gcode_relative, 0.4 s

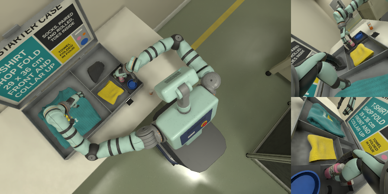R 522 127 86, -1 0 -100, 63 78 0, 25, tips 13 21 104, 18 59 105, 3 60 105. L 531 403 168, 6 -14 -99, -40 90 -15, 47, tips 12 -10 104, 18 -69 105, 3 -70 105. Base. Camera 106 271 1220, 19 -16 -97, -64 -77 0

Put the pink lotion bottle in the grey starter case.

T1 G91 G1 X-1.5 Y-0.3 Z-0.8 A0.3 B-0.2 C0.0 S10.7
